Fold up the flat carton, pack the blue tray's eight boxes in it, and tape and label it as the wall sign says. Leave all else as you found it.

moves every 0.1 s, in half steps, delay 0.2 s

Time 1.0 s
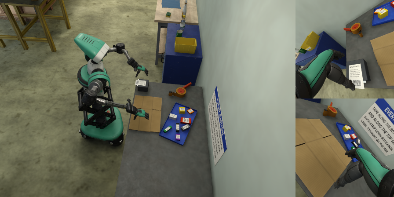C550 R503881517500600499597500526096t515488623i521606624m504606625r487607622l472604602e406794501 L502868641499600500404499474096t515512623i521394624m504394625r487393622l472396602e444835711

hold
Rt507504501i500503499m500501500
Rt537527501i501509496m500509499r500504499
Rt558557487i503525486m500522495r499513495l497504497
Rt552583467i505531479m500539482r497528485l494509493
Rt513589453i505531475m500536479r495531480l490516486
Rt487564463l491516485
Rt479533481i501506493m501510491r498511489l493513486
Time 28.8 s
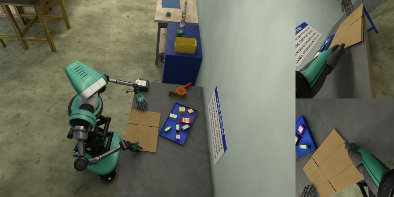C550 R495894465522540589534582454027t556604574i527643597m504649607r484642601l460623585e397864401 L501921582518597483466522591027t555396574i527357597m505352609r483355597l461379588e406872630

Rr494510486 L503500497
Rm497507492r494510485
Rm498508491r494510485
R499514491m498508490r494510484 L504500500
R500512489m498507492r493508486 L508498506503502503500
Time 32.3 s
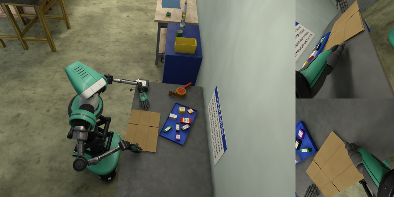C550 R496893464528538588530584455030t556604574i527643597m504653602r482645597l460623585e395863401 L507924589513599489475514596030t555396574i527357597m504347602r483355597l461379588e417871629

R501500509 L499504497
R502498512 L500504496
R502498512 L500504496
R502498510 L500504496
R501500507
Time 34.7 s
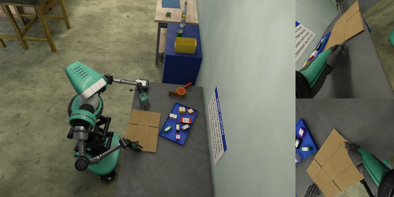C550 R496893468529539588529584453031t556604574i527643597m504655600r482646596l460623585e398865402 L507924588514598488475515596029t555396574i527357597m504347601r483355597l460379588e416872628

R501488507507498499500r500497504 L499504497
R502476510r500497504 Lm502500501
R502464512509500499500m500493508 L499506497
R502458516r501496505
R501456518507498499500
R502460520m500492509 L497506497504502502500
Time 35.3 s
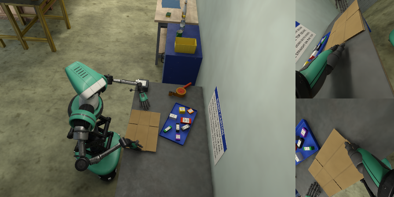C550 R496887468529537588529584455031t556604574i527643597m505656599r482647595l460623585e399864402 L507924588514598488475516595029t555396574i527357597m504347602r483355597l460379588e416872628

R503468519r500495506
R501478518m500491510 Lm502500500
Rm500490511r500494506
Rm500489512r500494507
Rm500488512r500492508
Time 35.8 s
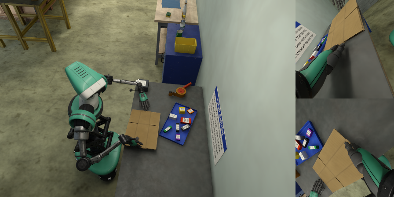C550 R496880469529538588529584454031t556604574i527643597m505657598r482648594l460623585e402863401 L507924588514598487475516595029t555396574i527357597m504347603r483355597l460379588e416872628

Rm500488513r500491509 Lm503499499l500501501
R502496516m500487514r500491509 Ll500498497
R504490521512496498500m500487513
R505478530513496499500m500487513r500493508 L499508497m503499498
R505468539513496499500 Lm504498498
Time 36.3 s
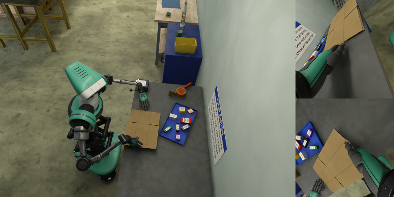C550 R497879470529538588529584454031t556604574i527643597m505655600r482645596l460623585e402863401 L507924588514598487474516595029t555396574i527357597m503347603r483355597l461380588e416872628

R505466539513496499500m499487512r500493508 L500508496
R505474535r500492509
R503486529516494498500 Lm504500500
R503496525m499487513 Lm504501501
Rm499486513
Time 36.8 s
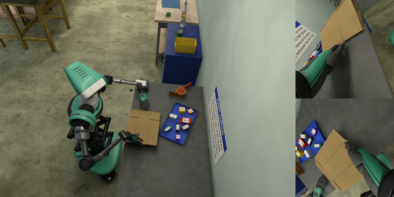C550 R497871473529537588530584455030t556604574i527643597m505654601r483645597l460623585e407863402 L507924589514598487475516595029t555396574i527357597m504347603r483355597l461379588e416872628

Rr499492508 Li499500500m504501499
Rm498487513 Lm505500498
R504498526m498486514 Lm505497496
R504486532 L498506495i501499499m504499498
R505466539m498487513 L496504490
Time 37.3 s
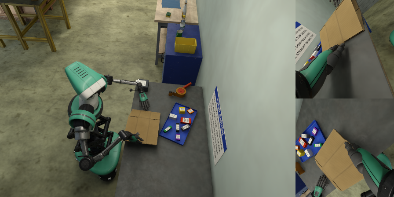C550 R497870474529537588530584455030t556604574i527643597m505653602r482644598l460623585e408863402 L507924588514598487475516595029t555396574i525356596m505348603r483355597l461379588e416873628

R507448546515494500500r499493507 L492504482m504498497
R508438549r499494506 L486504466506500502500i502501501
R509438547513492499500m498488511r499495504 L478506443506500502500
R507448544518488499500m498488510 L474506428506500502500
R505464545527484498500 L472508428507502503500i508500500m507494494
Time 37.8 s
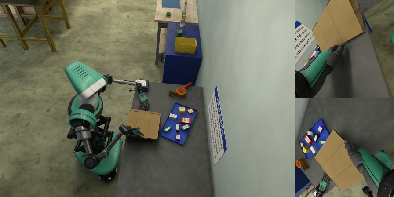C550 R499856483527535590532585457027t556604574i527643597m505648608r483639603l460623585e419862406 L505924584515598486471518594027t555396574i520357597m502352606r483355597l461379588e414873628

R504486554536482498500m496492507 L476508438508504501500i510499499m508493493l500501501
R504504562542482498500m494496503r500503497 L482510456i514498499m508492492l499498497
R505514565544484499500m496501499r501505495 L494502484i508499499m505495494
R504522569540484497500m497504497r501505495 L496502498i506499499m503496496
R504532569536486496500m498505496r500504497 L498502506i504500500m502496496
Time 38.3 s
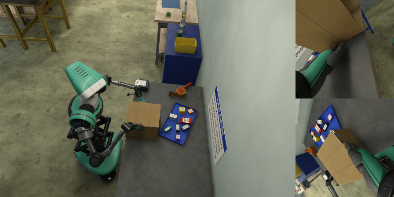C550 R499853497515508599537592487023t556604574i527643597m503640615r482641601l460623585e422870413 L502924574514598488471516594029t555396574i528357597m507347601r483355597l460380588e412874628

R503542564534486497500m498506495r500502498 L500500506504502502500i504499498m501496496
R505550556527490498500m499505495r500502498 L500500506i502500499
R505550550518494499500m500505495 L500500506m500497496
R504540536509498499500m500504496 Li500501501m499497496
R499530528m498506494 Li500500499m499497495l500498497
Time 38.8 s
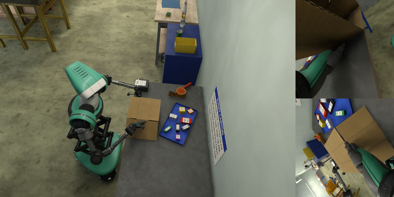C550 R500861510506487599541591509026t556604574i527643597m505647609r482644598l460623585e419881423 L502925576514599489471514595031t555396574i531356596m507345601r483355597l460379588e412873628

R502526527m495508492 Li499500500m500497496
R504522526509494504500m494510490 L502504501i500499498m501496494
R504520526m494512488 Li500499497m501496495
Rm493514487 L504504502i500499497
Rm492515485 Li499500498
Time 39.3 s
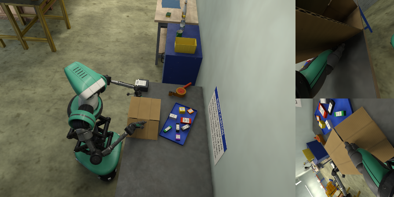C550 R500863510508491599542591505024t556604574i527643597m510642612r482645597l460623585e419881423 L501924576514598490470514595030t555396574i528357597m504347602r483355597l461379588e412873628

Rm492516484 Li499499497
Rm491517481 Li500499496
Rm490518478 Li500498495m503497495
Li500497494m504497495
R506524516m489516479 L506502502i500497494m504498497
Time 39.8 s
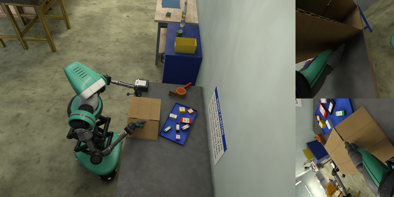C550 R500862511508491599542590505026t556604574i527643597m510645611r482645597l460623585e419881423 L501924576514599490471514595030t555396574i527357596m503346601r483355597l461379588e412873628

R505524504m488517477 L507500505i500496493m504498497
R502520479516492504500m488517476 L507496509i500495493m504500500
R497512449517492505500m487519474 L506492518i500499499
R491498427518492503500m486513477 L504490521i499500501m502502503
R488484410515494500500m494507486 L500492522i499502504m499502503
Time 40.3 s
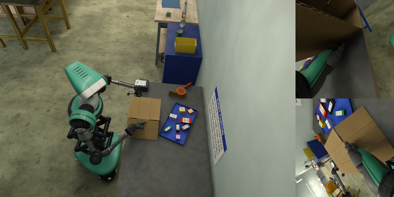C550 R500864507505486599541591510033t556604574i527643597m501659594r482645597l460623585e415881422 L502925578513599490471513595033t555396574i527353591m507344598r483355597l461379588e412873629

R486482405511494500500m505496506 L500494522i500502504m498502503
R487482406509496499500m509493512 L502494522i500501503
R491486414506496496500m508493512 L504492517494498504500i500502503m498501502
R495494424504498491500m504497504 L505488509489494511500i500501502
R499506441501500481500 L508482497482490518500
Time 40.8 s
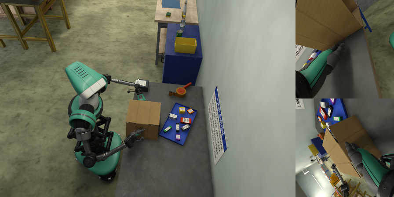C550 R496860483502477597541589520031t556604574i527643597m503656600r482645597l460623585e406878414 L502922583513598488471515594030t555396574i527356596m505346601r483355597l461379588e412871630

R502520460497504471500 L509478489476486522500
R504530474493508465500 L509476484473484523500m500500499
R507534479492508462500m500502498 L509476484472484525500
R506534481492508462500 L508476486472484525500m500500499
R506534481492508462500m500502497 L509478484472484525500
